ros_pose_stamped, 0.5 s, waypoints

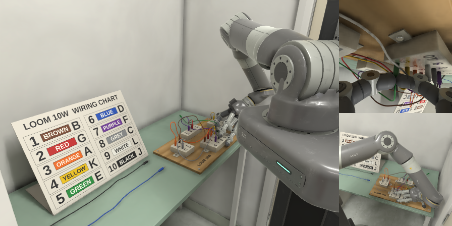R -46 -545 60, 76 -10 -64, 11 99 -3, 0, tips 0 -12 157, 30 106 171, 0 10 159, -30 106 171. Base. Camera 464 377 562, -27 -88 -38, -96 29 1
pose: {position: {x: -0.0464, y: -0.5453, z: 0.0596}, orientation: {x: 0.045, y: 0.904, z: -0.036, w: 0.424}}
gripper: {position: 0.0000}
thumb: {thumb_x: 0.0000, thumb_y: -0.0120, thumb_z: 0.1565}
index: {index_x: 0.0303, index_y: 0.1063, index_z: 0.1714}
middle: {middle_x: 0.0000, middle_y: 0.0096, middle_z: 0.1590}
ring: {ring_x: -0.0303, ring_y: 0.1063, ring_z: 0.1714}
base: {forward: 0.0000, left: 0.0000, turn_left: 0.000}

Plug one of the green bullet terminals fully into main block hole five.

pose: {position: {x: -0.0443, y: -0.5451, z: 0.0586}, orientation: {x: 0.049, y: 0.903, z: -0.043, w: 0.425}}
thumb: {thumb_x: 0.0000, thumb_y: -0.0150, thumb_z: 0.1566}
index: {index_x: 0.0303, index_y: 0.1233, index_z: 0.1584}
middle: {middle_x: 0.0000, middle_y: 0.0116, middle_z: 0.1581}
ring: {ring_x: -0.0303, ring_y: 0.1233, ring_z: 0.1584}
